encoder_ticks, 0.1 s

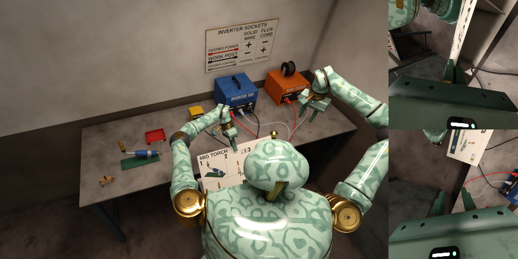R joints 134 42 -109 86 -105 124 -141, 475 -258 1287, 1 1 -100, 64 77 1, 37. L joints 89 16 -90 64 -94 109 -56, 471 34 1056, -47 -34 -81, 78 27 -56, 3. Torso joints 399. Base. Camera -268 191 2020, 67 5 -74, 4 -100 -3
3571,2524,805,3029,856,3455,444,37,3057,2231,1020,2775,979,3293,1408,3,399,0,0,2048

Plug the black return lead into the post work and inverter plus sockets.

3571,2524,805,3029,856,3455,444,37,3077,2235,1026,2781,985,3309,1411,0,399,0,0,2048
